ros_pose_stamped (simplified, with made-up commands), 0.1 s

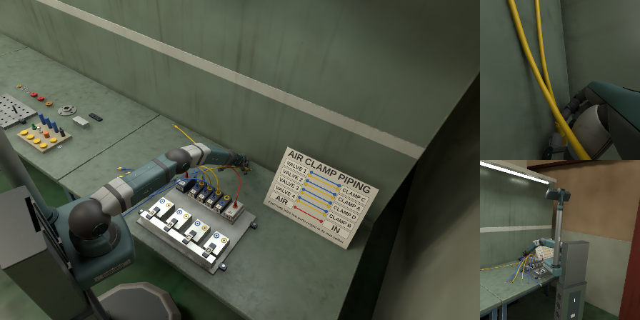R 838 160 -1, 40 -36 -85, 67 74 0, 12, tips 17 28 106, 17 67 107, 7 43 74. Base. Camera 44 -645 1156, 48 53 -70, 79 -60 9
pose: {position: {x: 0.8380, y: 0.1600, z: -0.0006}, orientation: {x: 0.347, y: 0.896, z: -0.098, w: 0.260}}
gripper: {position: 0.0124}
thumb: {thumb_x: 0.0170, thumb_y: 0.0276, thumb_z: 0.1062}
index: {index_x: 0.0173, index_y: 0.0665, index_z: 0.1075}
middle: {middle_x: 0.0066, middle_y: 0.0434, middle_z: 0.0737}
base: {forward: 0.0000, left: 0.0000, turn_left: 0.000}

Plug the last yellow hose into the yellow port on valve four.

pose: {position: {x: 0.8369, y: 0.1586, z: -0.0033}, orientation: {x: 0.346, y: 0.897, z: -0.099, w: 0.257}}
gripper: {position: 0.0080}
thumb: {thumb_x: 0.0176, thumb_y: 0.0306, thumb_z: 0.1061}
index: {index_x: 0.0174, index_y: 0.0622, index_z: 0.1077}
middle: {middle_x: 0.0066, middle_y: 0.0433, middle_z: 0.0730}
